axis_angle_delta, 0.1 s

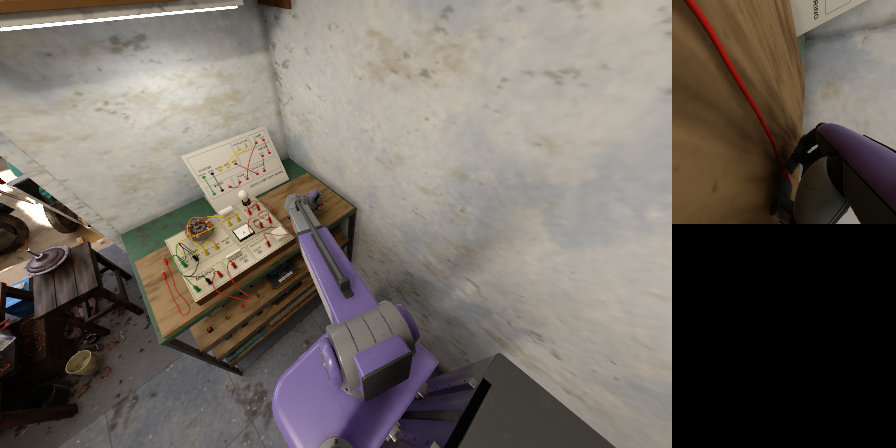R 662 -368 866, -33 -60 -73, 85 -53 6, 0, tips 17 39 103, 19 60 103, 7 33 77, -8 29 70, -16 30 61. Base. Head -42 50. Camera 13 119 1673, 48 -43 -76, -67 -74 0

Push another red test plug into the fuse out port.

position: -0.1 0.0 -0.1; rotation: 0.02 1.00 -0.08 0.2; gripper: 0.0; thumb: 0.2 1.2 -0.8; index: 0.3 -1.3 -0.9; middle: 0.0 -0.1 -0.4; ring: 0.0 -0.1 -0.4; little: 0.1 0.1 -0.3
base: 0.0 0.0 0.0
